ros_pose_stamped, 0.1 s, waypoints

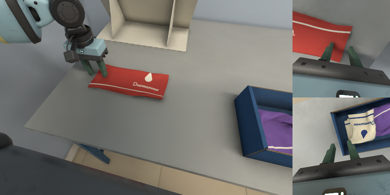R 446 -486 138, 1 1 -100, 0 100 1, 35. L 527 273 17, 0 -5 -100, -1 100 -5, 44. Base. Head 14 55. Camera 229 17 362, 56 14 -82, 24 -97 0
right_pose: {position: {x: 0.4461, y: -0.4864, z: 0.1384}, orientation: {x: -0.001, y: 1.000, z: 0.004, w: 0.004}}
right_gripper: {position: 0.0354}
left_pose: {position: {x: 0.5273, y: 0.2725, z: 0.0175}, orientation: {x: -0.004, y: 1.000, z: -0.027, w: 0.002}}
left_gripper: {position: 0.0443}
base: {forward: 0.0000, left: 0.0000, turn_left: 0.000}
head: {pan: 0.246, tilt: 0.961}

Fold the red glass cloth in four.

right_pose: {position: {x: 0.4461, y: -0.4855, z: 0.1387}, orientation: {x: 0.001, y: 1.000, z: 0.002, w: 0.004}}
left_pose: {position: {x: 0.5269, y: 0.2704, z: 0.0102}, orientation: {x: -0.004, y: 1.000, z: -0.027, w: 0.001}}
base: {forward: 0.0000, left: 0.0003, turn_left: 0.000}
head: {pan: 0.252, tilt: 0.959}
